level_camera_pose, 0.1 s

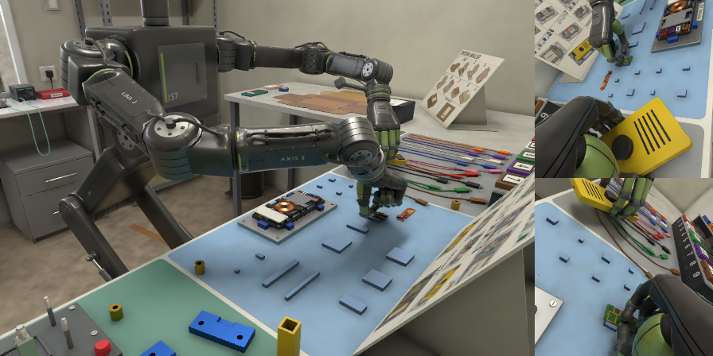R 220 378 679, 5 100 5, 72 -7 69, 0, tips 17 37 106, 18 58 108, 7 44 66, -10 42 57, -22 41 51. L 277 335 927, -3 100 0, -2 0 100, 67, tips 14 -8 125, 20 -90 125, 4 -91 125, -13 -91 122, -27 -85 109. Base. Camera 388, 0 40 92, 100 -1 0
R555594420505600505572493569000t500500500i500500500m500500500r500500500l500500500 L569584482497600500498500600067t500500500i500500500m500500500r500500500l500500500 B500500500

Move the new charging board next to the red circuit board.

R555593420505600505573493568011t500489501i498511500m500499507r500497504l501499504 L569584482497600500498500600053t504439476i500537494m501521497r501510500
